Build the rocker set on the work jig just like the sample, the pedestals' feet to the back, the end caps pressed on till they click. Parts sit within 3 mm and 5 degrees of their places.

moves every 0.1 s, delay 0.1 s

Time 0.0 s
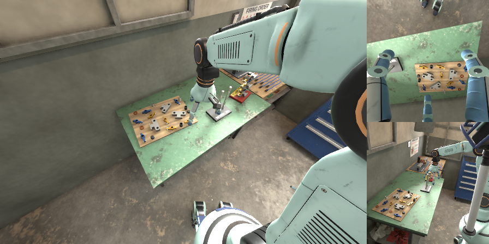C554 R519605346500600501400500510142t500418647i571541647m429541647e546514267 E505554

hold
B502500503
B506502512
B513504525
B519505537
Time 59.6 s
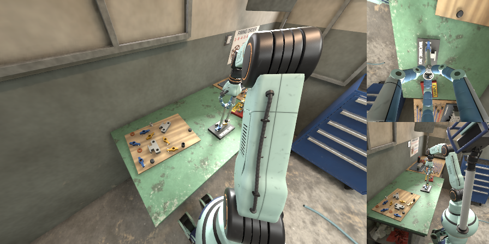C547 R565615398501600500479500598018t500485646i514509646m484509646e544524317 E463547

Rm508496496
R500501500501500500500
R500511499505500501500
R500522498510500502500
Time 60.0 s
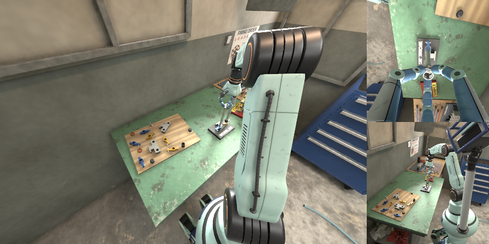C547 R565616398500600502479498598018t500485646i514509646m484509646e544524317 E463547

R500528497520500505500
R500529496528500507500t500507497i491495496m510495495
R501524495526500505500t500508497i490495495m511495495
R502519497520500503500m513494494
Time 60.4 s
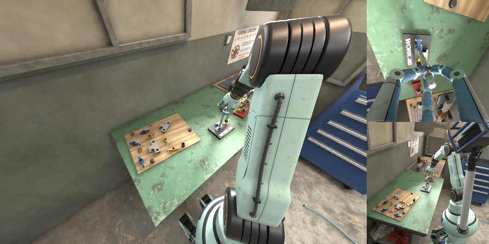C546 R564628397493594533480467592017t500486645i514508646m483509646e544520311 E463547

R501515499514500502500t500506498i492495496m511494495
R501510499510501502500t500504499i493496497m510494495
R500509500509500502500t500505499i491495496m511493494
R501512501509500501500i489495494m513492493
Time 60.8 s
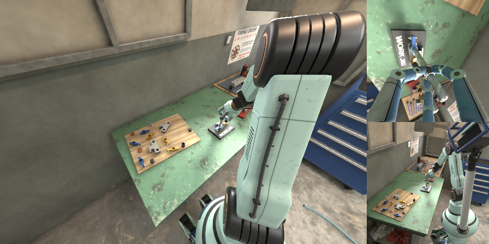C546 R565633396490586550482449584018t500487645i515509647m483511647e545519308 E463547

R501526501506500501500t499504499i490496495m512492494
R501541502503500500500t499505498i489495494m512492493
R501545502i488495494m513491493
R501541501i489496495
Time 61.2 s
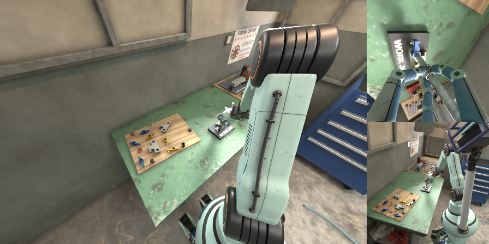C547 R565647396489582556482443580018t500487645i515508647m483510647e548523315 E463547

R501529502t499505498i487496494
R501519502
R500508501
Rt499503500
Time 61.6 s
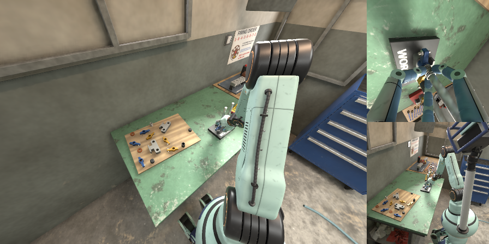C546 R565658396489582556482443580017t500489644i515510647m483512647e551530325 E463547

hold
hold
R501503503t500501500i493497497m507495497
Rt500500499i499500500m501500500
R500503503t500498500i502501500m498501500
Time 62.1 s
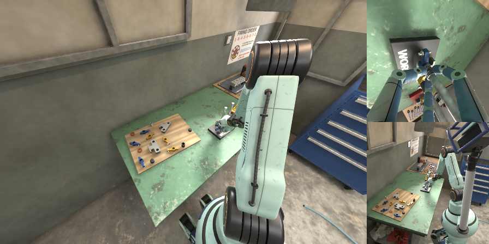C546 R565658396489582556482443580018t500489645i515511647m483512647e551530325 E463547

Rt500495500i503502500m496501500
Rt500486501i508504499m491504499
Rt500483502i508504499m493503500
Rt500482502i506502499m497500499
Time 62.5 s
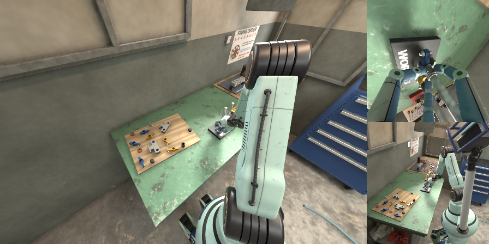C547 R565659396489582556482443580026t500485644i519513647m479514647e551531325 E463547

Rt500493502i502500500
Rt500500501
hold
hold
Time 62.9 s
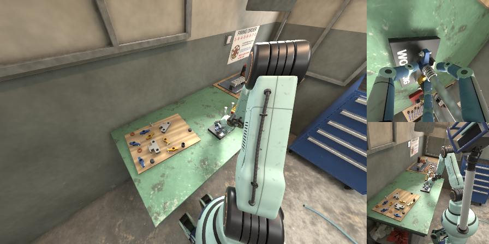C547 R565659396489582556482443580042t500470647i524514647m476514646e551531325 E463547

hold
hold
R501490493
R503478485
R504467480
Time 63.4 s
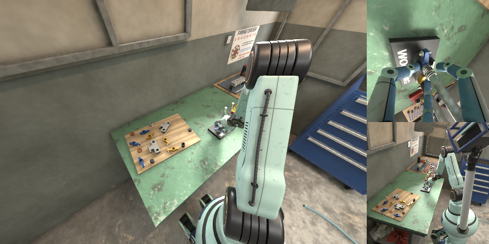C547 R565656394489582556482443580040t500472647i524514647m476514646e550527321 E463547

R504458479
R501450487
R497443495499501500500
R490441498498503500500
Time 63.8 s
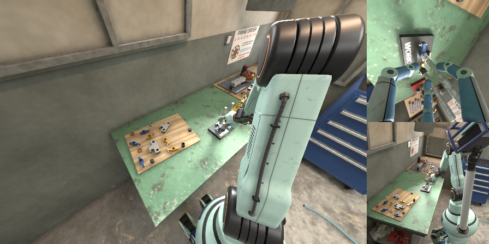C547 R567639388489582557482442580040t500472647i524514647m476514646e546518307 E463547

R482446497497505500500
R477461497497507500500
R476475497497508500500
R476482498497508500500
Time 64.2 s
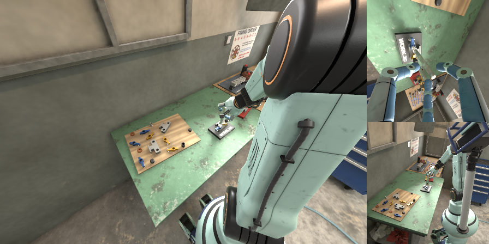C546 R560617386494583555488445583040t500472647i524514647m476514646e538511288 E463547

R475484497497508500500
R472489496497508500500
R470495496496509500500
R470497496496509500500
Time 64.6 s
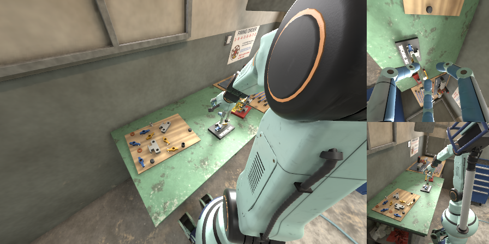C546 R547610385501586551499449586040t500472647i524514647m476514646e534510279 E463547

R469497495496510501500
R459498494495513501500
R448500492494516501500
R442502492494518502500
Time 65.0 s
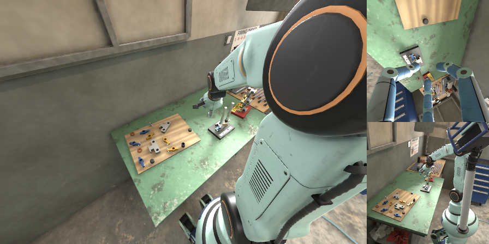C546 R533609382508589545512454588040t500472647i524514647m476514646e534510279 E463547

R440505492494519503500
R441512492494519503500
R444520492494518503500
R448529492494516504500
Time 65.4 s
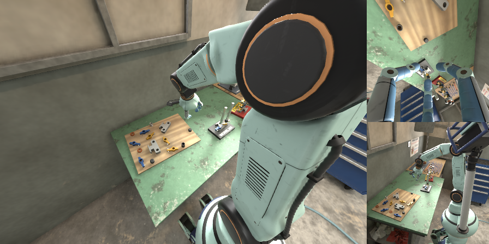C547 R507611378517593534538462585040t500472647i524514647m476514646e529512287 E463547

R453536493495515504500
R458544494496513504500
R463549495497512504500
R468551495497510504500
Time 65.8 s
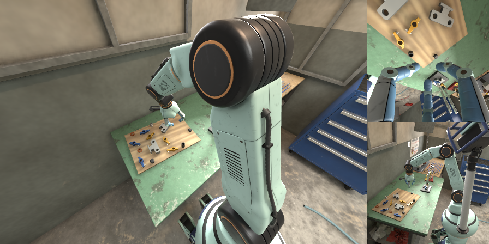C547 R486627375519595523558470576040t500472647i524514647m476514646e517520301 E463547

R470553495497510504500
R472552496498509503500
R473551496498509503500
R479540497498507503500
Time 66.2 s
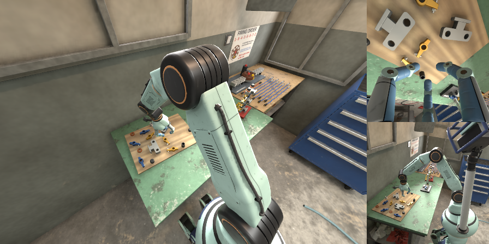C547 R471652372518597516571476566040t500472647i524514647m476514646e501535315 E463547

R485527498499505503500
R493514499
R498505499
hold
